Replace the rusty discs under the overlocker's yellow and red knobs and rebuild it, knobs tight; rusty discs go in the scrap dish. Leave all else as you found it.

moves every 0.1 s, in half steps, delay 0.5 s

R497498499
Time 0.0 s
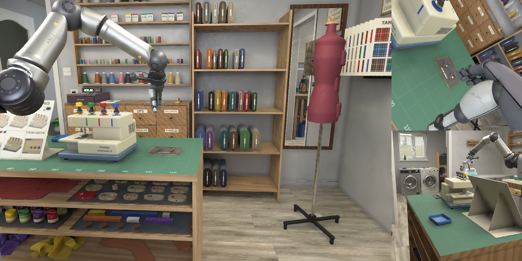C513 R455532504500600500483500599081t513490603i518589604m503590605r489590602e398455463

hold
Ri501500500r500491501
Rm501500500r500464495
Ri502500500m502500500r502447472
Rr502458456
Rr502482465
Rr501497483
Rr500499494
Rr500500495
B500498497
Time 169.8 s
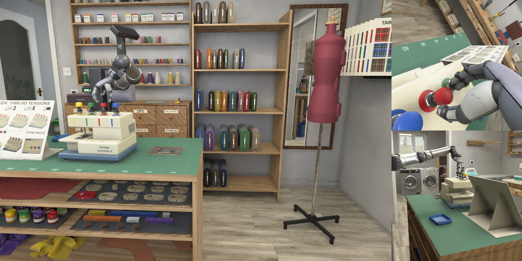C513 R388530559500600500401500485038t512514605i520565605m505564605r492534556e408502637

hold
hold
R496498502
hold
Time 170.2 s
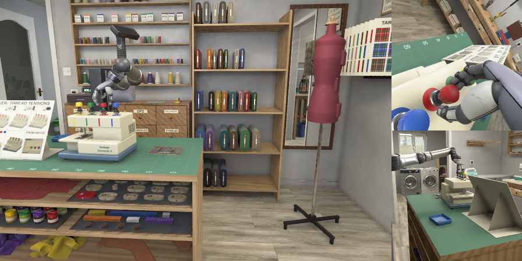C513 R388532559500600500401500484038t512514605i520565605m505564605r492534556e409503638

hold
R497498504
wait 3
Rt500505500i500492500m500495500
Ri500490500
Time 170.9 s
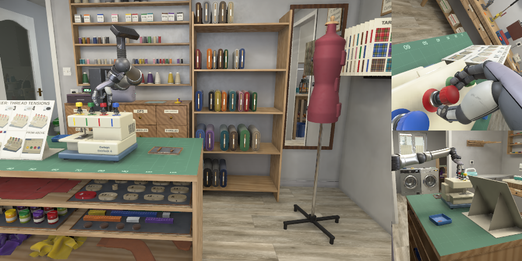C513 R387532558500600500401500485038t512514605i520565605m505564605r492534556e409503637

Rt500505500i500495500m500495500
Rt500505500i500496500m500495500
Rt500504500i500501500m500495500
Rt500502500i500499500m500499500
Rt501514496i499492498m500494498r500500499
Rt503526490i498486496m499489495r500500497
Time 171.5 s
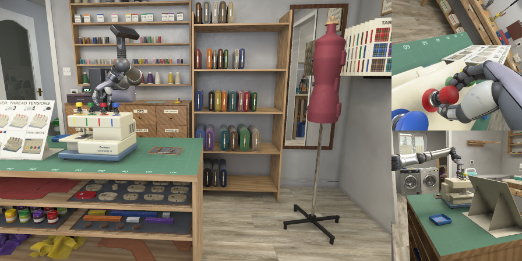C513 R387532558500600500401500485030t512517605i520558605m505561605r492534556e409504638

R501498502498488501500t502517495i499491498m499492497
R499498503498466501500t502518494i499490497m500492497r500500498
R499498503500436500500t502520493i499489496r500500498e552506543
R499498503500408500500t502519493r500500498
R501498502500388500500t502517494i498490497m500493497r500500498e553482554
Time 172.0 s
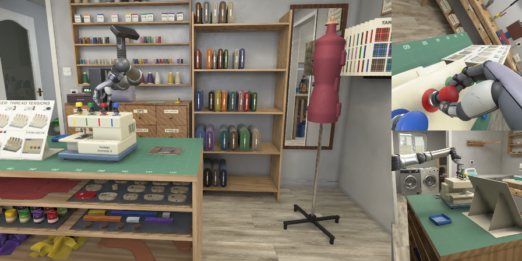C513 R387532559500600500401500485022t512522604i520556605m505556605r492534555e409504638

R501498502498378501500t502519493m500492496r500500498
R499498503498376501500t503521493i498489497m499491496r500500498
R499496503498374501500t503522492i499488496m499490496r500500498e487408518
R499496503498374501500t503523492i499487496r500501498
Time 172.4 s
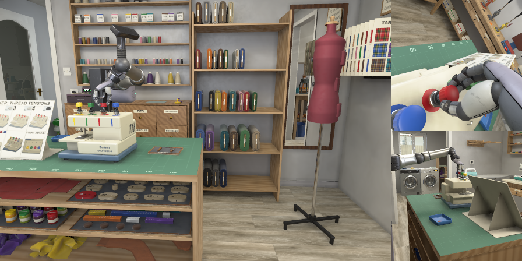C513 R387532559500600500405500469020t512523604i520556605m505555605r492534552e414504641

R499496503498374501500e438410480
R499496503498374501500
R499496503498372501500e411448454
R499496503498372501500t503521492i498488496r500501499
